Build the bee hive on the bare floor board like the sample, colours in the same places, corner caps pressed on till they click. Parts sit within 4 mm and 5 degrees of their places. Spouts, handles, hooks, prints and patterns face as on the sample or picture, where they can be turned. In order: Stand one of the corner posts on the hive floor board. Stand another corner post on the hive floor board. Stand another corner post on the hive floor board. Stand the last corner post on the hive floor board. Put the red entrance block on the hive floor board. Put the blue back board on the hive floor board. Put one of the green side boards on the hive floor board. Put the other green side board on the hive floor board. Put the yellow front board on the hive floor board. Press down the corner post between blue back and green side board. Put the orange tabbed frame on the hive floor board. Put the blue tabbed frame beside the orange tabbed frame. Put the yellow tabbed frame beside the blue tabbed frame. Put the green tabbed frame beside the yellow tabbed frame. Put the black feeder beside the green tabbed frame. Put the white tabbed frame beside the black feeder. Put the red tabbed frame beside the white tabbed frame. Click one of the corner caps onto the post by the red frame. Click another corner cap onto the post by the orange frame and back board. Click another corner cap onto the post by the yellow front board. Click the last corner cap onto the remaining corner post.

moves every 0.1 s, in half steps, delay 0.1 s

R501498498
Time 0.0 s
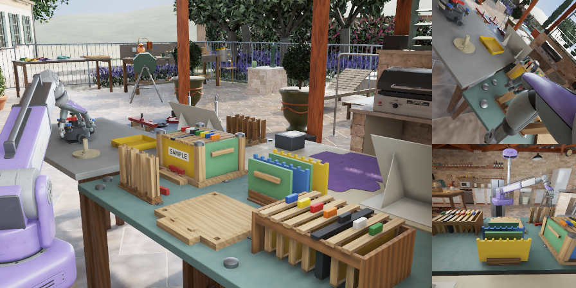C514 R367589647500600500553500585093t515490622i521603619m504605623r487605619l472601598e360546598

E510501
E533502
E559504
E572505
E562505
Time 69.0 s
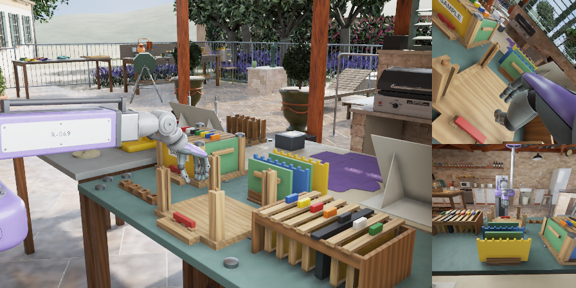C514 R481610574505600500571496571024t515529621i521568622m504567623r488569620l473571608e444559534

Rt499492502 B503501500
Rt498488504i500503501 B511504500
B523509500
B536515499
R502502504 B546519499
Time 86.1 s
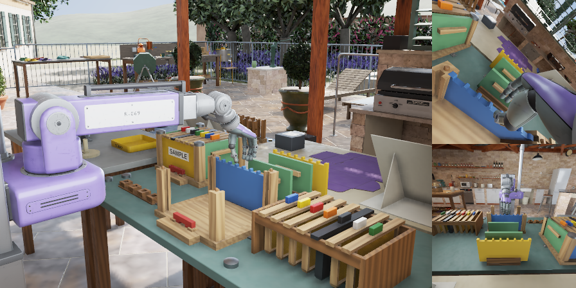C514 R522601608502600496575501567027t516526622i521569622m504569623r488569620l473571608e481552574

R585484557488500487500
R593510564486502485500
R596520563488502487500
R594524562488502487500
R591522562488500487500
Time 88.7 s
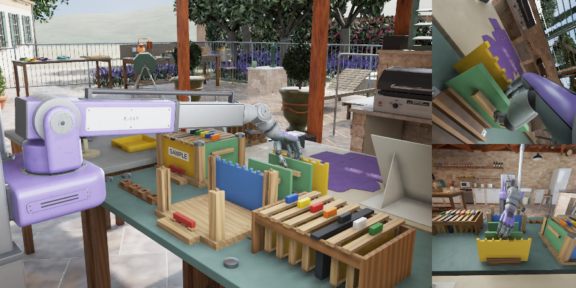C514 R568618637523594474576499565027t516526622i521569622m504569623r488569620l473571608e518566614

hold
R498498499
hold
Rt500517498i501495500m500494501
hold
Ri501495500m500494500
Rt501507499i500495500m500491498
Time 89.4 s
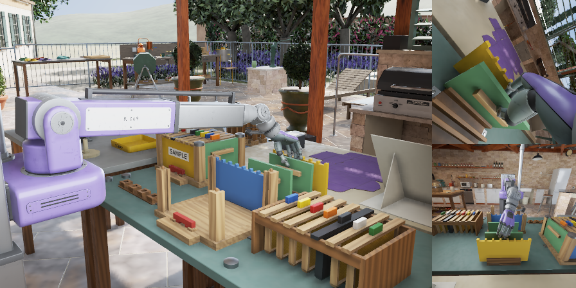C514 R568618638523594474576499565010t515539621i522565623m504564624r488569620l473571608e518567614

Rt501508498i500495499m500490497
Rt502513496i499495499
Rt502518493i499493498
Rt502519492i499495499
Rt502519492
Rt502519492
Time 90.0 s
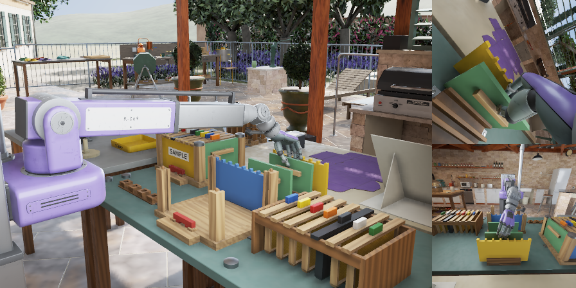C514 R568618638523594474576499565007t515541622i521563623m503563625r488569620l473571608e518567614

hold
hold
R500484497
R500468497
R500438497
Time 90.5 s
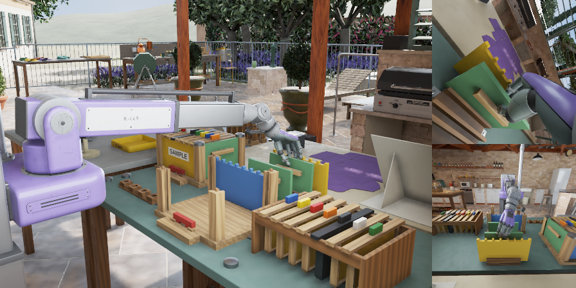C514 R568616638523594474576499565007t515542622i521564623m503564625r488569620l473571608e518566614

R497412497
R498388499500494500500
R498378499500488500500
R500374497500478500500
R497376495500468500500
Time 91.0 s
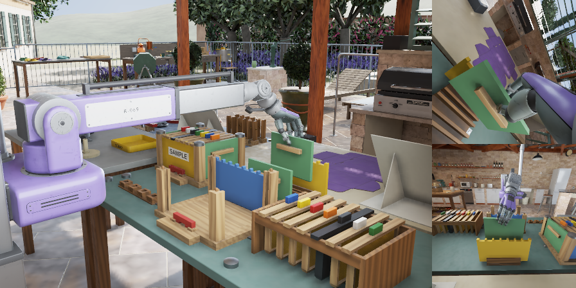C514 R568594638525594475572499569007t516542622i521565623m503563625r488569620l473571608e518548613

R492390485500462500500
R485408471500458500500
R473434451500458500500
R462454433500458503500
R452472417500456503500
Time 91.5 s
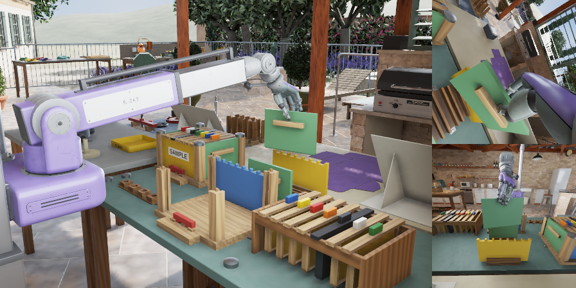C514 R564571632532594484546499589007t516543622i521565623m503563625r488569620l473571608e519528601

R447486405500456500500
R442494398500456500500
R441496397499458502500
R442496398500458503500
R442496395499458502500
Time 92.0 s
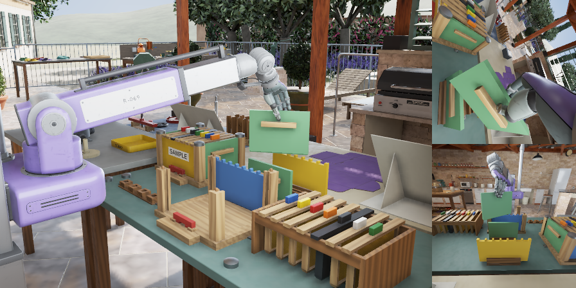C514 R551568610535594496512500599007t516543622i521565623m503563625r488569620l473571608e513525575

R442496395499456502500
R441496397499456502500
R442496398500456503500
R442496398499458502500
R444496397497458503500
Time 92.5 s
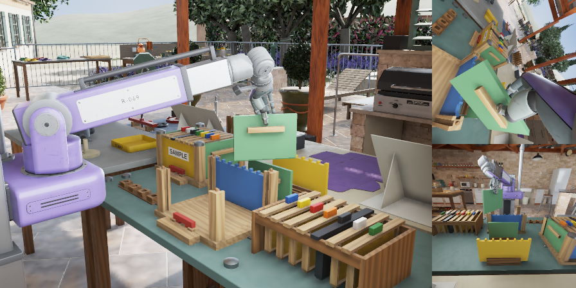C514 R538567586534593510475499597007t516543622i521565623m503563625r488569620l473571608e508524551

R442496398497458503500
R447500405497460503500
R454504416499462502500
R464510435497468503500
R475514452497474503500
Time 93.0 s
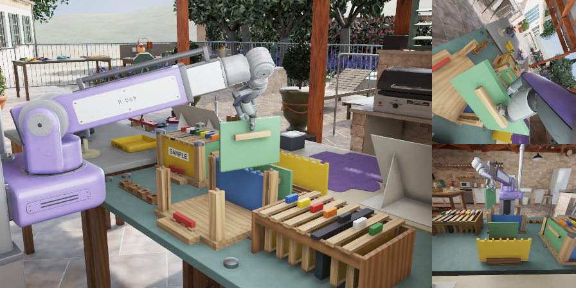C514 R525567565530593520444500583007t516543622i521565623m503563625r488569620l473571608e505524532

R485516471497482503500
R492516485499488502500
R497510495
hold
hold
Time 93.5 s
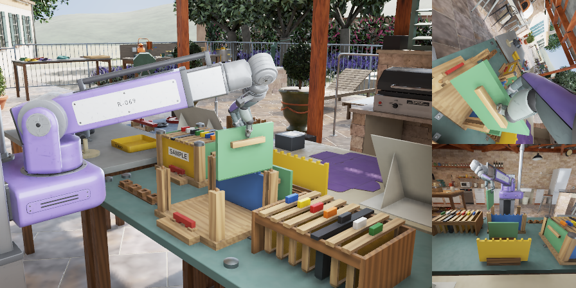C514 R522570560526594523435500576007t516543622i521565623m503563625r488569620l473571608e505527527

hold
hold
R497502497500496500500
R498506496501492498500
R497508495503488497500
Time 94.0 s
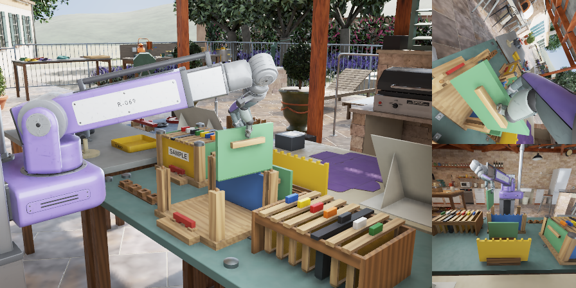C514 R522571560526594523434500575007t516543622i521565623m503563625r488569620l473571608e506527527

R497510495502486494500
R497514495501488496500
R498516496501492498500
R498510499
hold
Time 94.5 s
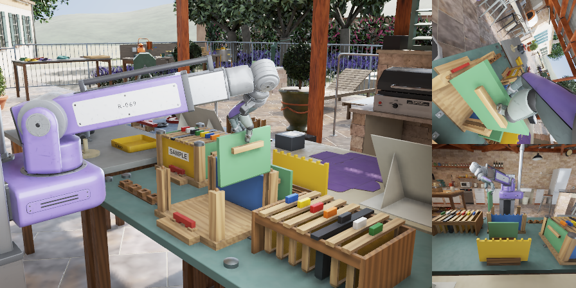C514 R522574559526593527427501569007t516543622i521565623m503563625r488569620l473571608e507530527

hold
hold
hold
R500500500
R502502501
R502506501
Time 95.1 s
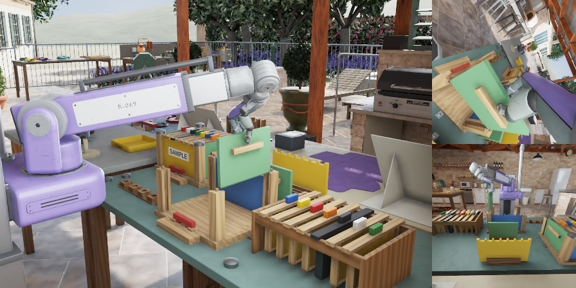C514 R522575559526593527427500569007t516543622i521565623m503563625r488569620l473571608e507531527

R500508500
R498508499
R498508499
R497506497
R495506496
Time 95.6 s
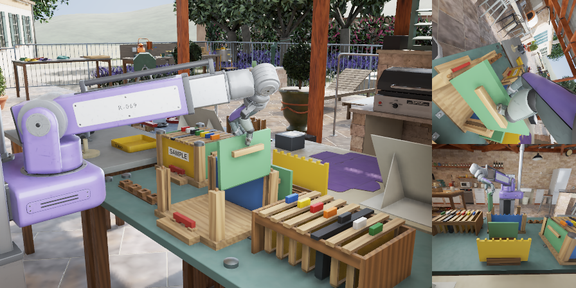C514 R522577559526593527427500569007t516543622i521565623m503563625r488569620l473571608e507532527

R495506496
R497508497
R498510499
R500510500
hold
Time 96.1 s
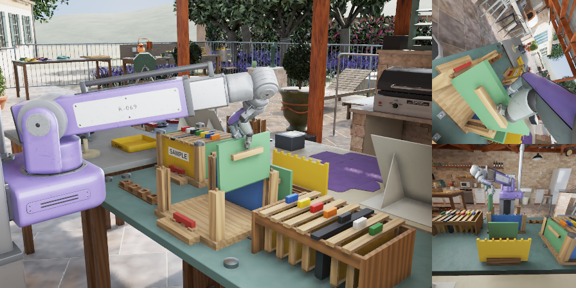C514 R522579559526593527427500569007t516543622i521565623m503563625r488569620l473571608e506534526

hold
R498498499
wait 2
R500510500499500502500
R503522503497500503500
R503542505496500505500
